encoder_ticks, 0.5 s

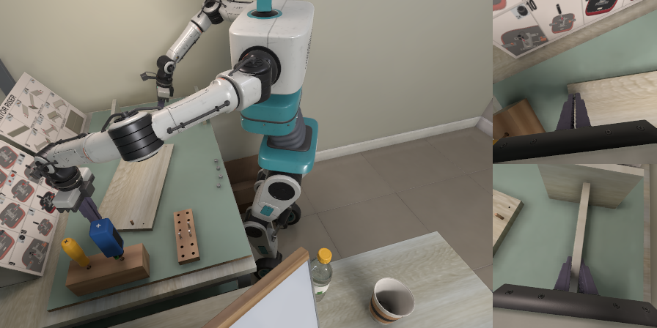R joints 92 20 -127 76 -89 37 30, 596 -104 799, 30 17 -94, 50 -87 0, 16. L joints 91 59 -117 66 101 -67 20, 503 492 826, 0 0 -100, 25 -97 0, 5. Torso joints 381. Base. Camera -105 863 1534, 20 -69 -69, -97 -25 -4
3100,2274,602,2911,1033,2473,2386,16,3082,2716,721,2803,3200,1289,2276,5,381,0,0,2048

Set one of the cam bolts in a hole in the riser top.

3098,2276,604,2909,1039,2473,2380,0,3080,2716,722,2806,3198,1291,2279,0,381,0,0,2048
